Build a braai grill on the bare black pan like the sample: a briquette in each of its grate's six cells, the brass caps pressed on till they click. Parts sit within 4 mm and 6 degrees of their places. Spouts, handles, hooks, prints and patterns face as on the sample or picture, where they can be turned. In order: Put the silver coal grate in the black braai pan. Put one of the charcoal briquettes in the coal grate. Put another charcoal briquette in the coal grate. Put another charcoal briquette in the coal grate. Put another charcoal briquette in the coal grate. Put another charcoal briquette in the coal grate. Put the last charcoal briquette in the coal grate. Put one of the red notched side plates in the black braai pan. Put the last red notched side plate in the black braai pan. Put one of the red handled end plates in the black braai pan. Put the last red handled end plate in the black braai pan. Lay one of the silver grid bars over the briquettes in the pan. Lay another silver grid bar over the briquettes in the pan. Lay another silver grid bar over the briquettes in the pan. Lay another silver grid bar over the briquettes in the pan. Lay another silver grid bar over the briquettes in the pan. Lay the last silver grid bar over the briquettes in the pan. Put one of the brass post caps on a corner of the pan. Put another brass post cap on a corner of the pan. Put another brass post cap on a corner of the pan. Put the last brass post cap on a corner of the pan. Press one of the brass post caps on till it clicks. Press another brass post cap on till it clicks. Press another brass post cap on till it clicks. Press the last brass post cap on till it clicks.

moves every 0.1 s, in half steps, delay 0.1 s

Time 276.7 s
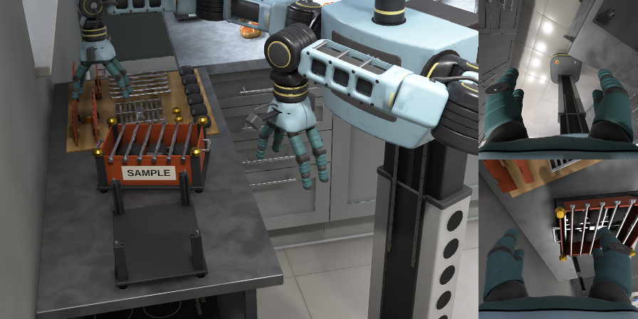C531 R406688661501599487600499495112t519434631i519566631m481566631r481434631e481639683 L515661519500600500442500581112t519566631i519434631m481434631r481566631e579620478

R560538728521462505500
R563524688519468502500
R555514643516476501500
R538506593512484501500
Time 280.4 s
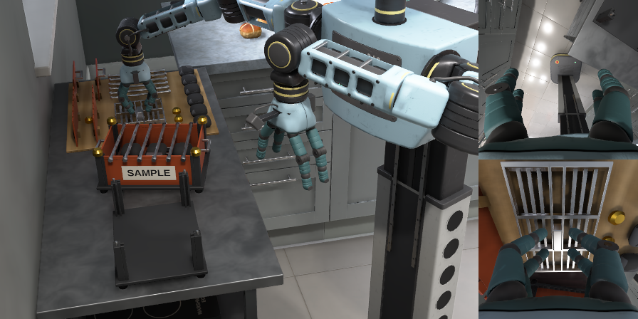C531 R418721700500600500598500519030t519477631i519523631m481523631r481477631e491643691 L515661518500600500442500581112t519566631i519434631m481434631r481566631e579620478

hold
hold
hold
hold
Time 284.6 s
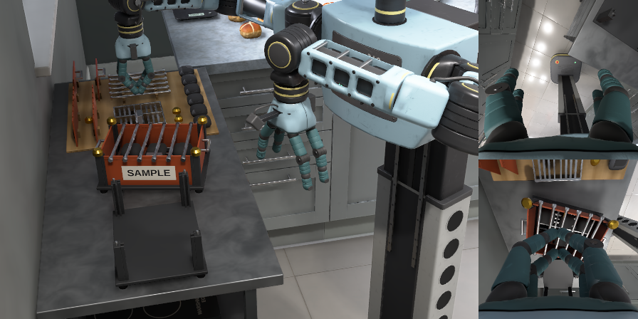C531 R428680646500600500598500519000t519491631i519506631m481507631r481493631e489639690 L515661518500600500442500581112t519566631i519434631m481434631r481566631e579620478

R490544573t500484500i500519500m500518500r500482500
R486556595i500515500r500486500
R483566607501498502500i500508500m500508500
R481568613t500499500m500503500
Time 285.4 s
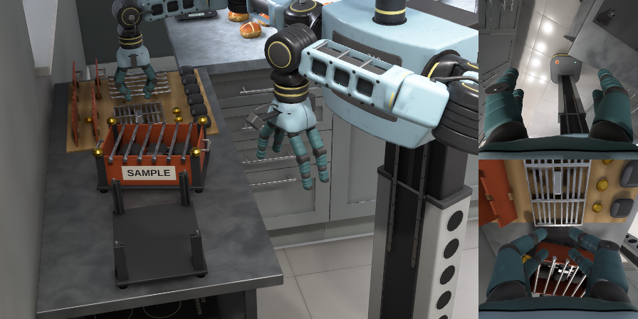C531 R422701679500600499598500520031t519476631i519524631m481524631r481476631e497639695 L515661518500600500442500581112t519566631i519434631m481434631r481566631e579620478

R484564605503498501500
R487556585
R492548558
R496536531
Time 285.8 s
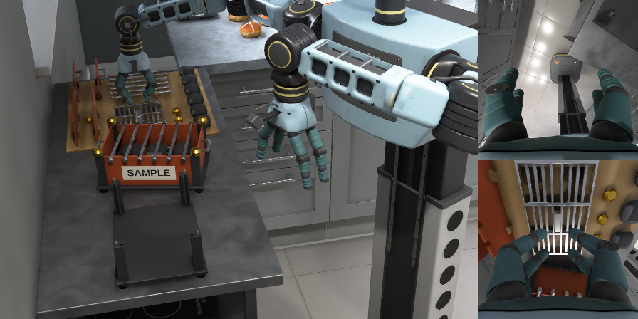C531 R419711694501600500598499521030t519476631i519523631m481523631r481477631e494640694 L515661518500600500442500581112t519566631i519434631m481434631r481566631e579620478

hold
hold
R503500501
hold
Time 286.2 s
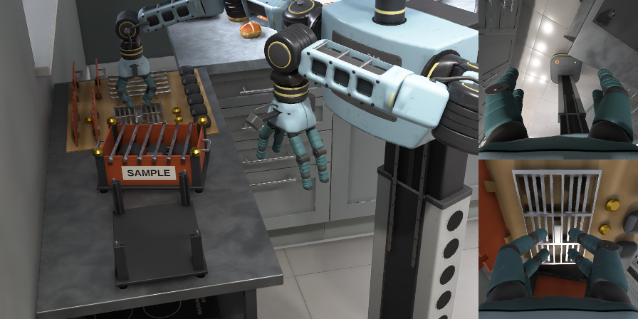C531 R419714695500600500598500521030t519476631i519523631m481523631r481477631e493640693 L515661518500600500442500581112t519566631i519434631m481434631r481566631e579620478

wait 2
R501510497
R500524496
R500538496
R503544496
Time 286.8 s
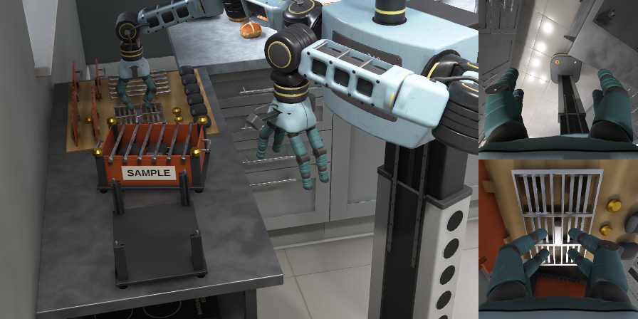C531 R419715695500600500598500521030t519476631i519523631m481523631r481477631e493640693 L515661518500600500442500581112t519566631i519434631m481434631r481566631e579620478

R504542498
R504536500
hold
R503510501
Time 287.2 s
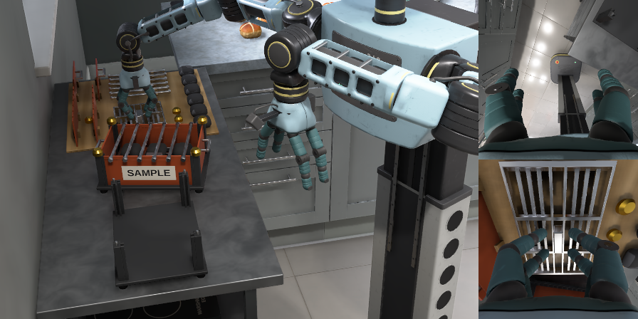C531 R418723695500600500598500521030t519476631i519523631m481523631r481477631e491642691 L515661518500600500442500581112t519566631i519434631m481434631r481566631e579620478

hold
hold
hold
Rt500504500i500495500m500495500r500505500
hold
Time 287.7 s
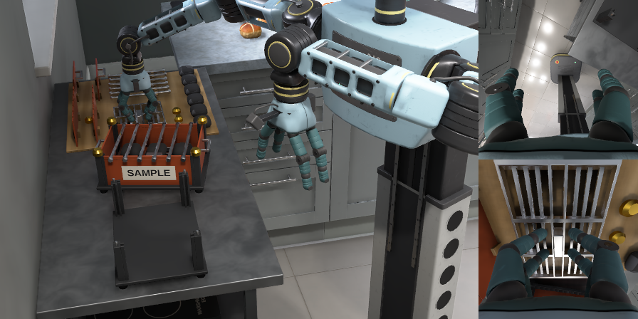C531 R418724695500600500598500521030t519476631i519523631m481523631r481477631e490642691 L515661518500600500442500581112t519566631i519434631m481434631r481566631e579620478

Rt500504500i500495500m500495500
Rt500504500i500495500m500495500r500505500
Rt500504500i500495500m500495500r500504500
Rt500504500i500495500m500495500r500504500
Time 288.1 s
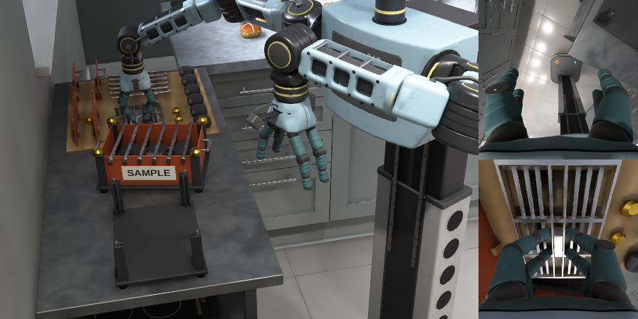C531 R418724695500600500598500521020t519481631i519517631m481518631r481482631e490642691 L515661518500600500442500581112t519566631i519434631m481434631r481566631e579620478

Rt500504500i500495500m500495500r500504500
Rt500504500i500501500m500495500r500504500
Rt500504500i500501500m500499500r500499500
Rt500504499i500491497m500491497r500508497
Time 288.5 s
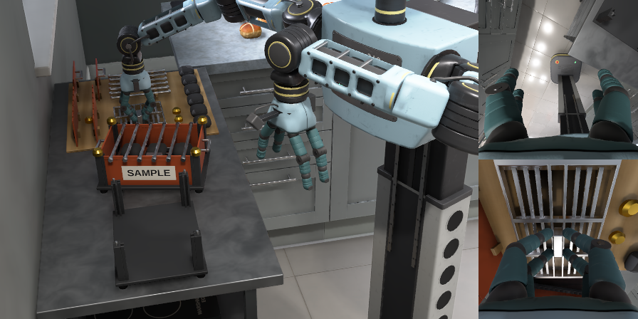C531 R418724695500600500598500521013t519486631i519515631m481514632r481485631e490642691 L515661518500600500442500581112t519566631i519434631m481434631r481566631e579620478

Rt500513494i500476489m500477488r500522489
Rt500521488i500466479m500465478r500533480
R504496498t500522487i500465477m500464476r500535478
R504486498r500534478
R502474499i500466478
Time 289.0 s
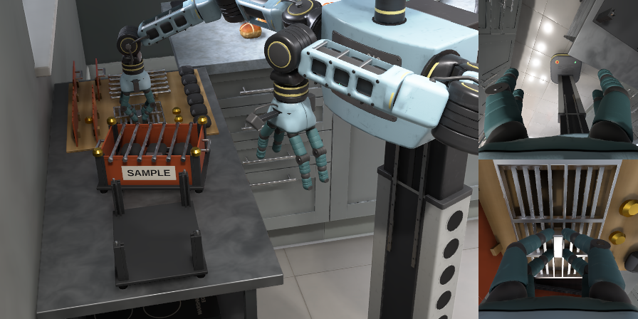C531 R419724695500600500598500521008t519488630i519512631m481512631r481487630e490642691 L515661518500600500442500581112t519566631i519434631m481434631r481566631e579620478

R502458499
R504448498t500521489
R505448497
R504452498
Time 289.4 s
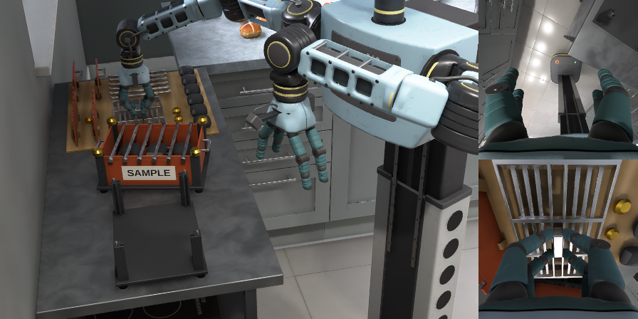C531 R418719695500600500598500521008t519488630i519512631m481512631r481487630e492641692 L515661518500600500442500581112t519566631i519434631m481434631r481566631e579620478

R504466500
hold
hold
hold
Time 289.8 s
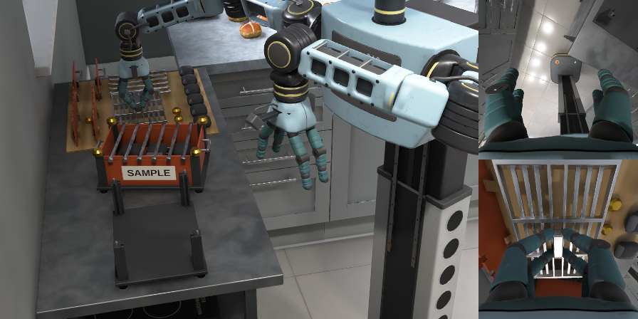C531 R418714695500600500598500521008t519488630i519512631m481512631r481487630e493640693 L515661518500600500442500581112t519566631i519434631m481434631r481566631e579620478

R504474498
R504452498e505502506
R504422498e511500508
R504402495e509500509
R508392485
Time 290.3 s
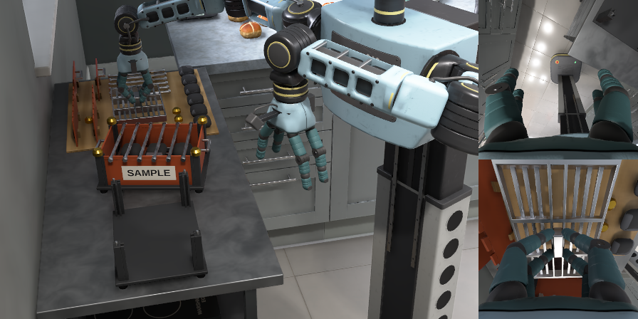C531 R418708695500600500598500521008t519488630i519512631m481512631r481487630e495640694 L515661518500600500442500581112t519566631i519434631m481434631r481566631e579620478

R510394468
R515416436
R520440407
R525466382
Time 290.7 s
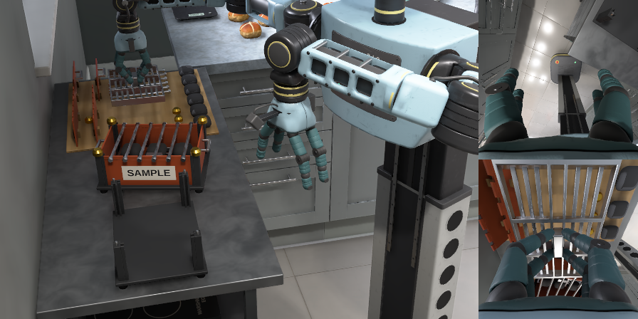C531 R420691689500600501598500521008t519488630i519512631m481512631r481487630e497639695 L515661518500600500442500581112t519566631i519434631m481434631r481566631e579620478

R529484368
R530494361498502501500
R531498358
R531500358
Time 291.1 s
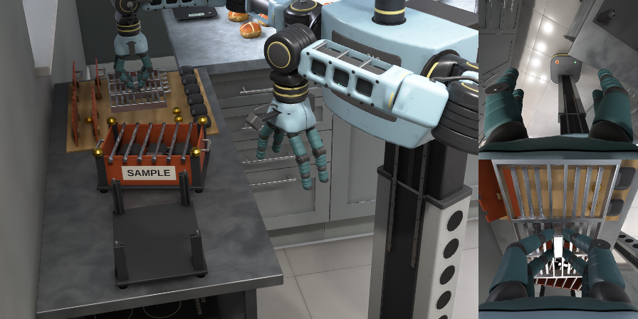C531 R424689668499600501598500520008t519488630i519512631m481512631r481487630e495639694 L515661518500600500442500581112t519566631i519434631m481434631r481566631e579620478

R531500358
R530500357
R532500356
R533500357499500498500
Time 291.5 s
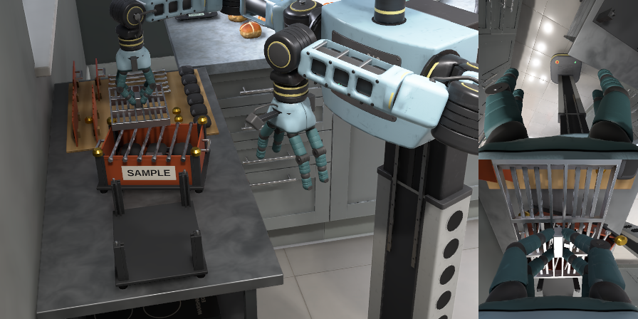C531 R428689645499600501598500520008t519488630i519512631m481512631r481487630e488639690 L515661518500600500442500581112t519566631i519434631m481434631r481566631e579620478

R533498357
R532498360
R532498360497502499500e438506431
R532498360e438502424
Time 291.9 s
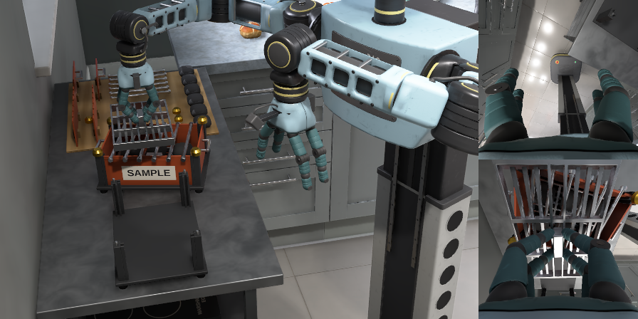C531 R432690624500600501598500520008t519488630i519512631m481512631r481487630e481641682 L515661518500600500442500581112t519566631i519434631m481434631r481566631e579620478

R532498360e440498414
R530498361e445504405
R530496361e448502399
R530496361
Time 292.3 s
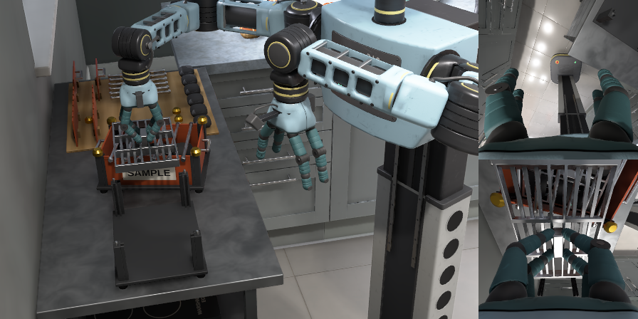C531 R437690598501600501598499519008t519488630i519512631m481512631r481487630e469642665 L515661518500600500442500581112t519566631i519434631m481434631r481566631e579620478

R532498360
R532498360500502500500
R531498363
R528498375
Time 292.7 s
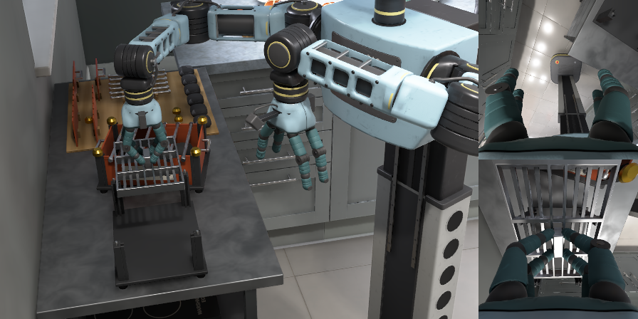C531 R441691575501600501598499518008t519488630i519512631m481512631r481487630e463642645 L515661518500600500442500581112t519566631i519434631m481434631r481566631e579620478

R526500392
R520508425
R512516453
R505514479
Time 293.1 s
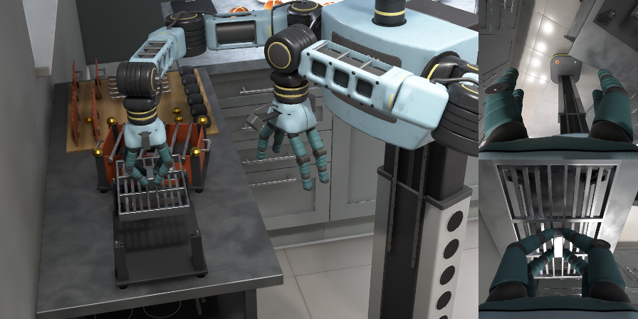C531 R445692558501600501598499518008t519488630i519512631m481512631r481487630e463643631 L515661518500600500442500581112t519566631i519434631m481434631r481566631e579620478

hold
R503500501498500501500
hold
hold
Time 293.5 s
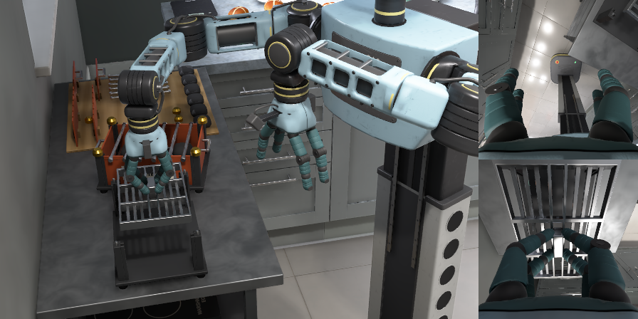C531 R445694556501600501598499518008t519488630i519512631m481512631r481487630e463643630 L515661518500600500442500581112t519566631i519434631m481434631r481566631e579620478

hold
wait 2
R502496504t500520489m500465475
hold
hold
